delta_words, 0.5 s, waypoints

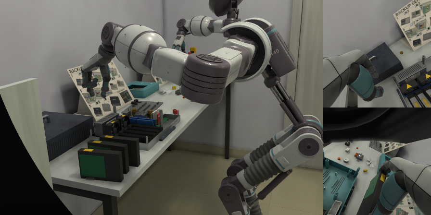R 114 359 2401, -1 100 0, -52 0 -85, 119, tips 22 -23 146, 30 139 147, 6 139 148. L -264 312 1263, 0 100 0, 92 0 -38, 16, tips 21 -32 153, 23 -84 155, 9 -54 93. Base. Camera 1325, -1 29 96, 100 4 0

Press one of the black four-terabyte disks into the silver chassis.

R left 22 up 27 near 108 cw 9t499526506i499477506m500490502 L right 0 open 1t500499500i501501499m500500500 B500500500
